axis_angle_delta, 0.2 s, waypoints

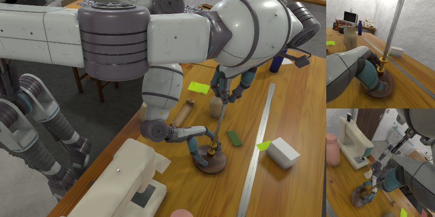R 739 -9 1121, 0 0 -100, -98 -19 0, 1, tips 22 47 154, 30 66 155, 6 71 156. L 734 -6 818, 68 -26 -68, -48 -86 -15, 64, tips 22 -15 154, 30 -100 155, 5 -100 155. Base. Camera 657 -584 1602, -14 70 -70, 97 23 3

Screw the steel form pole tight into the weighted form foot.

right position: 0.1 -0.2 -0.1; rotation: 0.00 0.00 -1.00 22.0; gripper: 0.0; thumb: 0.0 0.7 -0.3; index: 0.0 -0.5 -0.2; middle: 0.0 -0.5 -0.3
left position: 0.0 0.1 -1.0; rotation: 0.58 0.69 0.43 0.6; gripper: 6.6; thumb: -1.0 0.2 -0.1; index: 0.0 0.0 0.0; middle: -0.1 0.1 0.1
base: 0.0 0.0 0.0
